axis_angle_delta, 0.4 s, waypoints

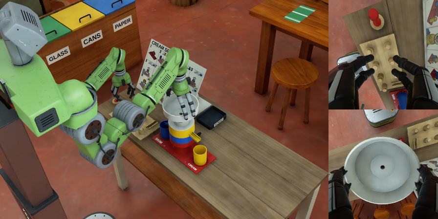R 573 -125 1026, 0 0 -100, 26 96 0, 126, tips 18 -85 140, 18 81 142, -18 81 142, -18 -85 140. L 542 280 859, 0 0 -100, 95 -31 0, 42, tips 18 29 147, 18 -29 147, -18 -29 146, -18 29 147. Base. Camera -267 -1077 2174, 46 58 -68, 74 -67 -7

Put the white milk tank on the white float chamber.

right position: 0.0 0.1 -0.6; thumb: -0.1 1.9 0.7; index: 0.1 -3.5 0.9; middle: 0.1 -3.8 0.9; ring: 0.1 4.3 1.1
left position: 0.0 0.0 0.0; gripper: 4.2; thumb: 0.0 0.0 0.0; index: 0.0 -0.1 0.0; middle: 0.0 0.0 0.0; ring: 0.0 0.0 0.0
base: 0.0 0.0 0.0
